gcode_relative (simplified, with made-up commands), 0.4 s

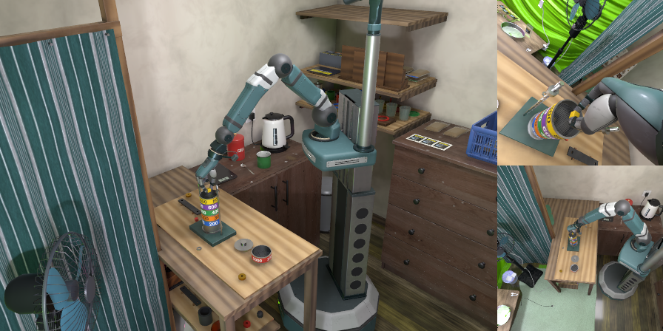R 620 181 233, -3 -9 -100, 92 39 -7, 3, tips 15 32 124, 16 57 125, 7 45 63. Base. Camera 659 1692 1116, -13 -88 -46, -98 17 -5

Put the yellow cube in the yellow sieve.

G91 G1 X1.5 Y0.0 Z-25.4 A0.0 B0.0 C0.0 S0.0
